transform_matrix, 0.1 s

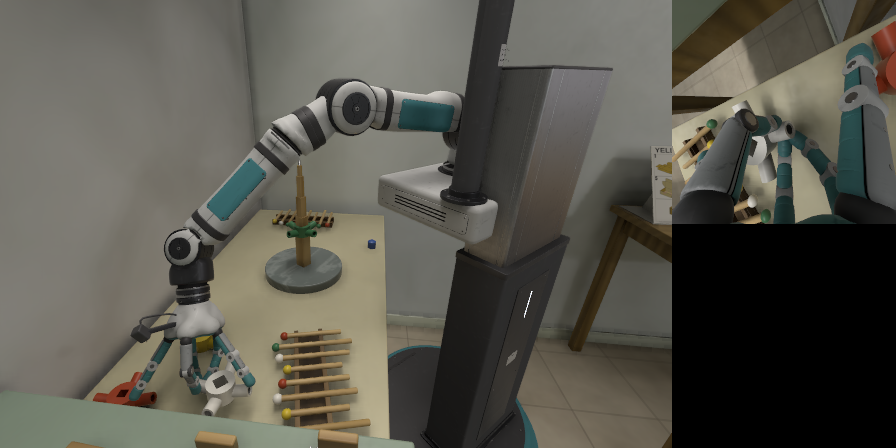R 83 710 59, -43 18 -89, 75 -47 -46, 14, tips 0 -18 146, 100 -32 140, 7 12 145, -7 11 146, -100 -33 140. Base. Camera -415 747 576, 75 -52 -41, -57 -82 0
matrix: 0.499 0.755 -0.426 0.083 0.864 -0.471 0.178 0.710 -0.066 -0.457 -0.887 0.059; gripper: 0.014; thumb: 0.000 -0.018 0.146; index: 0.100 -0.032 0.140; middle: 0.007 0.012 0.145; ring: -0.007 0.011 0.146; little: -0.100 -0.033 0.140
base: 0.000 0.000 0.000

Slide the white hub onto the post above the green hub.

matrix: 0.511 0.753 -0.414 0.095 0.857 -0.483 0.178 0.696 -0.066 -0.446 -0.893 0.074; thumb: 0.000 0.014 0.122; index: 0.100 -0.033 0.140; middle: -0.004 -0.013 0.126; ring: 0.005 -0.016 0.125
